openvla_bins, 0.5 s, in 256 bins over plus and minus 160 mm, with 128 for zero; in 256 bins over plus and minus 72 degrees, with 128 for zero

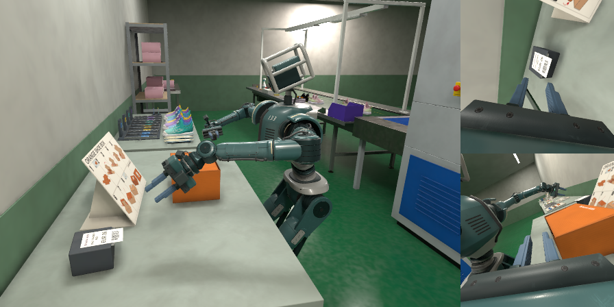R -83 -92 1605, 18 30 -94, -97 21 -12, 22. L -234 122 914, -79 61 -10, 52 74 42, 36. Base. Camera 587, 1 -95 -30

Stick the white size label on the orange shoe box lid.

128 128 128 128 128 128 51 102 151 125 128 128 128 84 128 128 128
